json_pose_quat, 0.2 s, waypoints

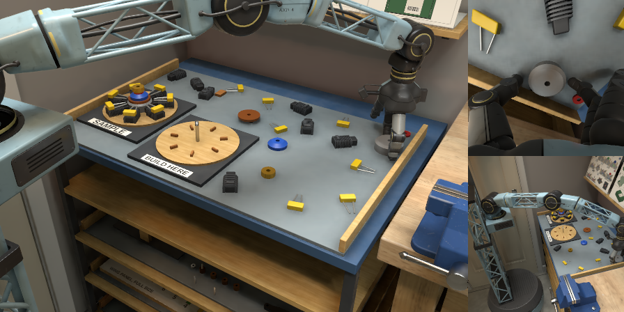R 784 -601 38, 0 1 -100, 94 35 0, 89, tips 0 -58 175, 30 123 158, 0 55 178, -30 125 157. Camera -413 -760 718, 75 39 -54, 46 -89 0
{"arm": {"position": [0.784, -0.601, 0.038], "rotation": [0.002, -0.572, -0.820, -0.002], "gripper": 0.089, "thumb": [0.000, -0.058, 0.175], "index": [0.030, 0.123, 0.158], "middle": [0.000, 0.055, 0.178], "ring": [-0.030, 0.125, 0.157]}}

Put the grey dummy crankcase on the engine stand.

{"arm": {"position": [0.784, -0.601, 0.031], "rotation": [0.001, -0.572, -0.820, -0.002], "thumb": [0.000, -0.057, 0.175], "index": [0.030, 0.126, 0.156]}}
